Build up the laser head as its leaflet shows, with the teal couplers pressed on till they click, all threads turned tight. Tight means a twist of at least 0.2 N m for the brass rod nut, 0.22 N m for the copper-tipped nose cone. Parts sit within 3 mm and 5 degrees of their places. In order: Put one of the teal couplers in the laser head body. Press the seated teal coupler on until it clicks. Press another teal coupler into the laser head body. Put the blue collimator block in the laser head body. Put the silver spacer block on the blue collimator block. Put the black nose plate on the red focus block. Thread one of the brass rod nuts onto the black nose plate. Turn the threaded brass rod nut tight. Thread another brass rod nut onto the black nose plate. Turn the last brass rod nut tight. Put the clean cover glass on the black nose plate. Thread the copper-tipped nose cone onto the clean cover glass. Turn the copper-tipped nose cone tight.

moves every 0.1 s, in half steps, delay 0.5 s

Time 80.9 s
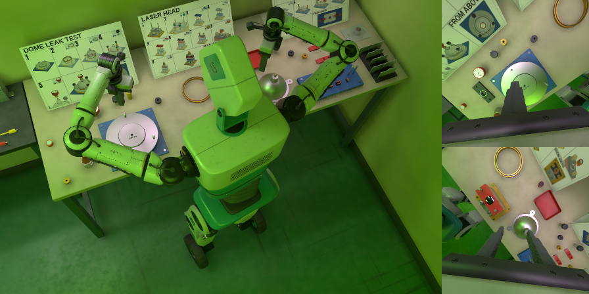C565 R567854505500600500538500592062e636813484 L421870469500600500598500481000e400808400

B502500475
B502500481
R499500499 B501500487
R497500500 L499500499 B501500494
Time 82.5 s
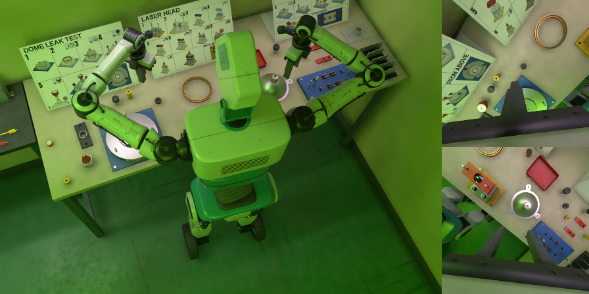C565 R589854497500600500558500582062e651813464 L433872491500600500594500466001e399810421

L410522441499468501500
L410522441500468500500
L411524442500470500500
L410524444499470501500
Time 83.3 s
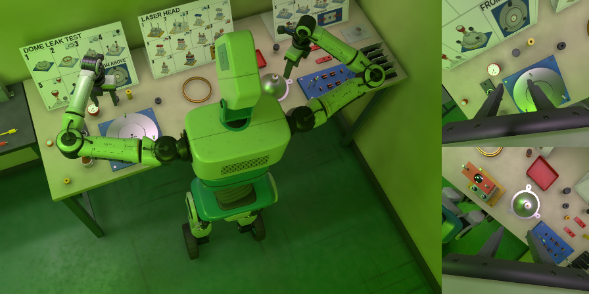C565 R589854497500600500558500582062e651813464 L395882465500600501599499513064e392820388

L469590480
L489592494500496503500
L500574500
L501550501
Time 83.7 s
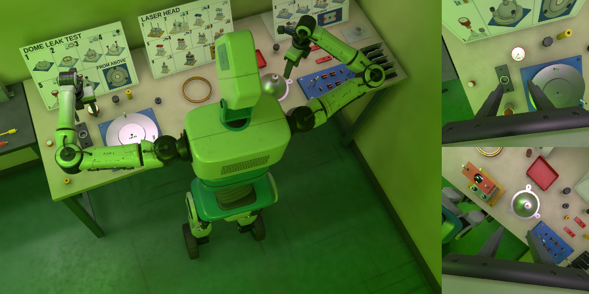C565 R589854497500600500558500582062e651813464 L374890452501600500593499537064e393823379

L501524501
L500506500
hold
hold
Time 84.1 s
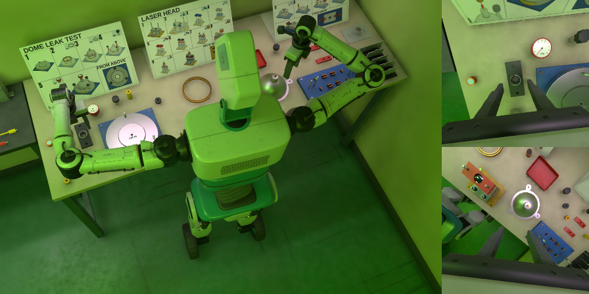C565 R589854497500600500558500582062e651813464 L370907449500600500591500542064e393825380

L500510500500502500500
L500518500
L500522500
L500518500
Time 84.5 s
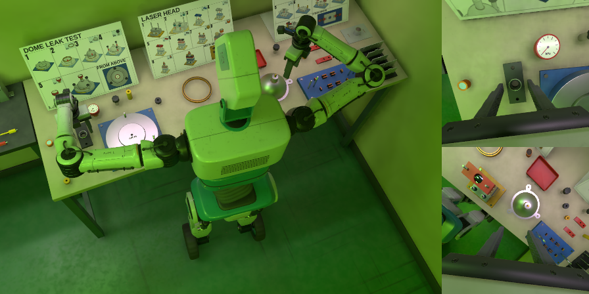C565 R589854497500600500558500582062e651813464 L370912449500600500591500542064e393825380

L500510500
hold
hold
L500500500500500500473
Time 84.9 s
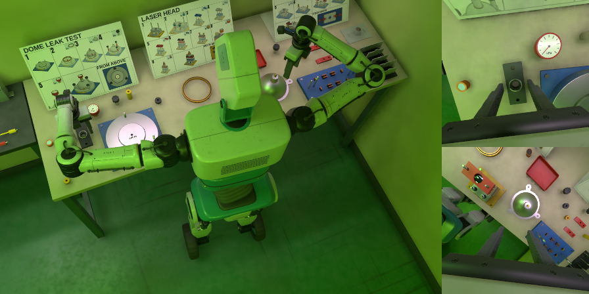C565 R589854497500600500558500582062e651813464 L370914449500600500591500541064e392825381

hold
hold
hold
hold
hold
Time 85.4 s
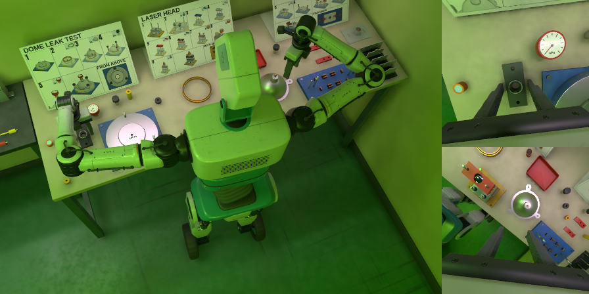C565 R589854497500600500558500582062e651813464 L370916449500600500591500541064e392825381

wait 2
L500480500
L501456501
L504426502
L510406502500502500500
L529402506500508500500
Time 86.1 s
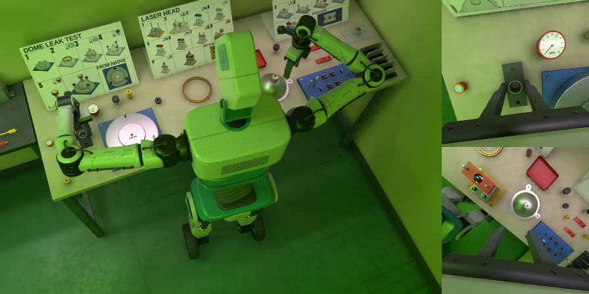C565 R589854497500600500558500582062e651813464 L370916449500600500591500541050e392825381

L550412511500516500500
L573432516499522499500
L591454518499526499500
L602474522499530499500
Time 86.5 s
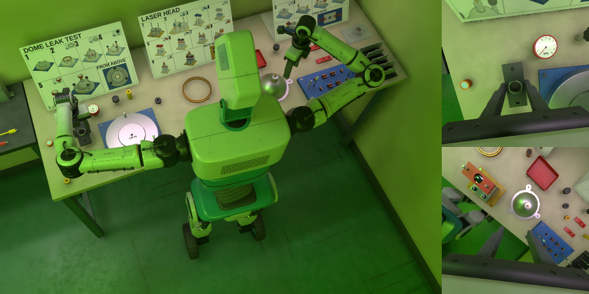C565 R589854497500600500558500582062e651813464 L371904449500600500591500541050e393824378

L608486522500530497500
L609490521500530497500
L608490522499532499500
Re500502500 L608490522499532499500e497486551
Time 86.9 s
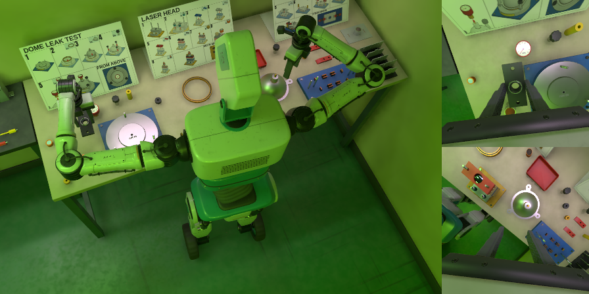C565 R589854497500600500558500582062e651813464 L386886452499600500597501526050e393823377

L606490523501530499500
L606488523501530499500
L606490520499530499500
L605490522499530499500
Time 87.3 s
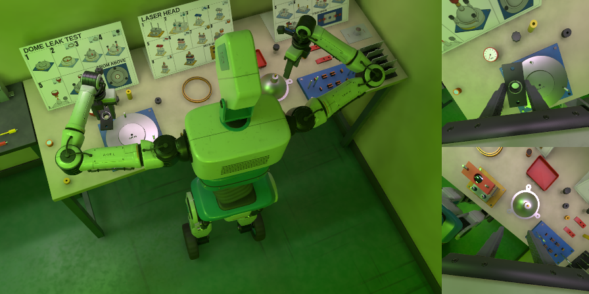C565 R589854497500600500558500582062e651813464 L406884457500600500600500506050e392822384

L608490522500530497500e518480586
L608490522501532499500
L606490520501532499500
L605490522499530499500
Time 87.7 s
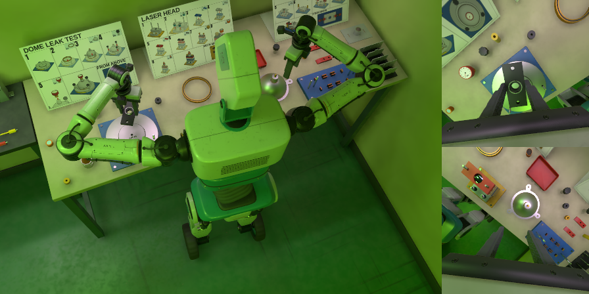C565 R589854497500600500558500582062e651813465 L430882462499600500598501483050e392819399

L606490523499530499500
L606490523501530499500e560480591
L606490520501530499500e569480586
L605488522501530499500e575486581
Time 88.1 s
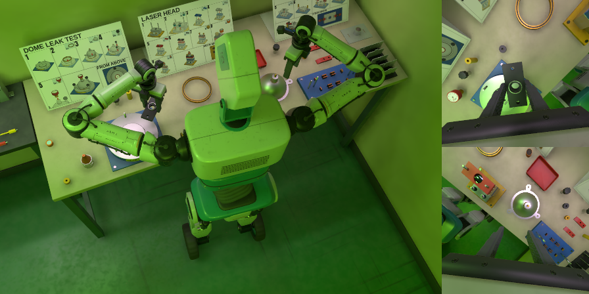C565 R589854497500600500558500582062e651813465 L453880466500600500592500460050e398815420

L606490523501530499500e581490576
L608490522500530497500e587488567
L606490520500532497500
L605490522501532499500
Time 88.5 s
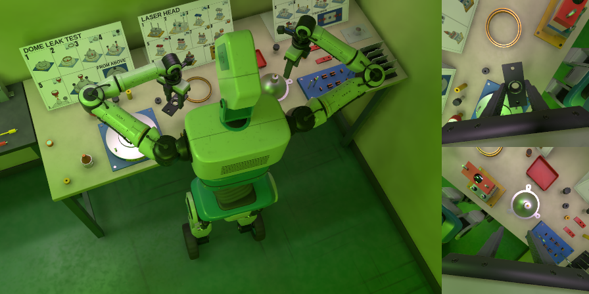C565 R589854497500600500558500582062e651813465 L476878471499600500580500440050e411811441

L605490522501530499500
L602490522501528499500
L594490521501526499500
L568496517501520499500
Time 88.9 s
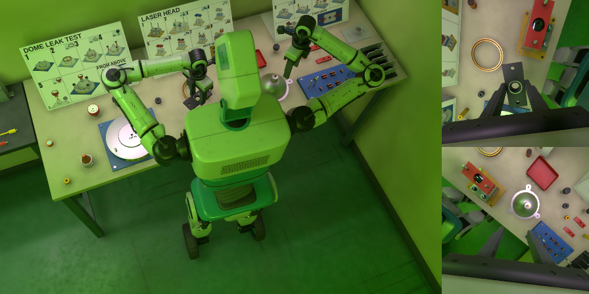C565 R589854497500600500558500582062e651813465 L500876476500600499564500423050e430809456

L541502509501512499500
L517502504501506499500
L504500502
hold
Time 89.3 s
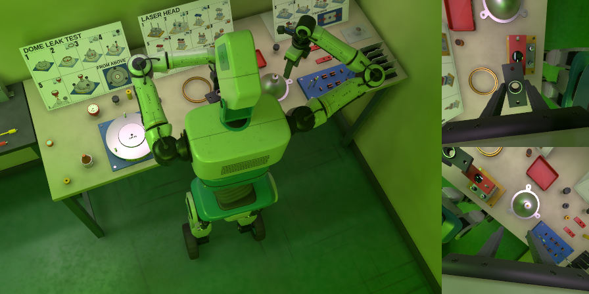C565 R589854497500600500558500582062e651813465 L522874481500600499545499411050e452808465

hold
L510506505
L519510510
L522512510
